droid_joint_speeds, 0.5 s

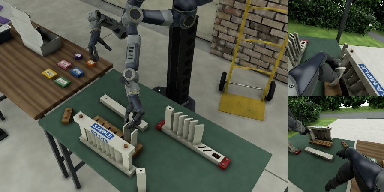R joints 20 32 -28 102 52 -87 22, 482 -22 183, -22 60 -76, 94 34 0, 96, tips 15 -12 123, 21 106 124, 4 106 125, -13 107 122, -28 104 102. L joints -11 98 131 71 -39 11 -4, 644 490 146, 74 22 -63, 30 -95 2, 2, tips 15 -38 124, 24 -55 125, 7 -55 125, -10 -40 61, -21 -40 55. Torso joints 551. Base. Camera 1039 1205 1109, -41 -60 -69, -82 58 -2

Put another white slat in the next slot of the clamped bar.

[0.00, 0.00, 0.00, 0.00, 0.00, 0.00, 0.00, 0.00, 0.000, 0.000, 0.000, 0.000, 0.000, 0.000, 0.000, 0.000, 0.000, 0.000, 0.000, 0.000, 0.000, 0.000, 0.000, -0.22, 0.12, -0.32, 0.53, 0.01, -0.49, 0.02, 1.00, 0.000, 0.000, 0.000, 0.000, 0.000, 0.000, 0.000, 0.000, 0.000, 0.000, -0.002, -0.006, -0.001, -0.002, -0.004, 0.000, 0.000, 0.000, 0.000]
